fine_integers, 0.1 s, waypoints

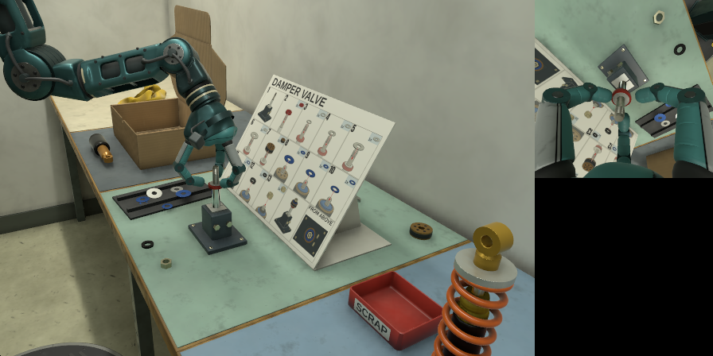R 291 -355 119, 1 -4 -100, 1 100 -4, 37, tips 0 -27 137, 23 13 137, -24 14 136. Base. Camera -282 -906 501, 73 54 -42, 61 -80 3
29058,-35535,11855,221,31297,-628,3738,0,-2712,13695,2312,1335,13669,-2352,1358,13622,0,0,0

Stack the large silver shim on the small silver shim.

29573,-34498,16194,217,31311,-593,6658,0,-4344,15032,3804,2196,15123,-3730,2161,15066,1,0,0
